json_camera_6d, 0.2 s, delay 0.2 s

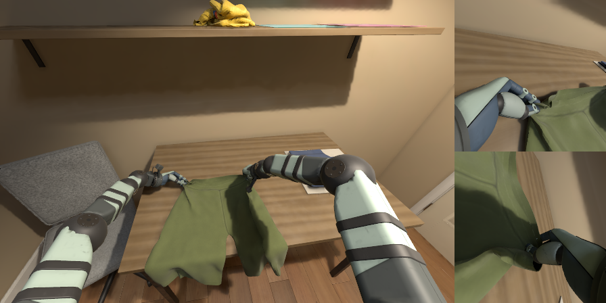R 110 138 801, 22 66 72, -56 -51 65, 0, tips 20 56 96, 17 69 108, 4 33 102, -11 56 102. L -198 142 788, 88 43 22, 8 32 -94, 0, tips 9 -33 105, 18 -40 105, 3 -43 107, -10 -37 101. Base. Head -5 38. Camera 1424, 0 -78 -62
{"right": {"position": [0.110, 0.138, 0.801], "rotation": [-0.796, 0.544, -0.264, -0.565, -0.513, 0.646], "gripper": 0.000, "thumb": [0.020, 0.056, 0.096], "index": [0.017, 0.069, 0.108], "middle": [0.004, 0.033, 0.102], "ring": [-0.011, 0.056, 0.102]}, "left": {"position": [-0.198, 0.142, 0.788], "rotation": [0.472, -0.847, -0.246, 0.083, 0.320, -0.944], "gripper": 0.000, "thumb": [0.009, -0.033, 0.105], "index": [0.018, -0.040, 0.105], "middle": [0.003, -0.043, 0.107], "ring": [-0.010, -0.037, 0.101]}, "base": [0.000, 0.000, 0.000], "head": [-0.085, 0.662]}

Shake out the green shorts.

{"right": {"position": [0.110, 0.138, 0.799], "rotation": [-0.797, 0.544, -0.262, -0.564, -0.516, 0.644], "gripper": 0.000, "thumb": [0.016, 0.064, 0.090], "index": [0.017, 0.064, 0.108], "middle": [0.004, 0.029, 0.099], "ring": [-0.011, 0.056, 0.102]}, "left": {"position": [-0.198, 0.141, 0.787], "rotation": [0.473, -0.846, -0.247, 0.083, 0.322, -0.943], "gripper": 0.000, "thumb": [0.017, -0.066, 0.087], "index": [0.015, -0.020, 0.095], "middle": [0.004, -0.030, 0.100], "ring": [-0.010, -0.039, 0.103]}, "base": [0.021, 0.000, 0.000], "head": [-0.085, 0.662]}
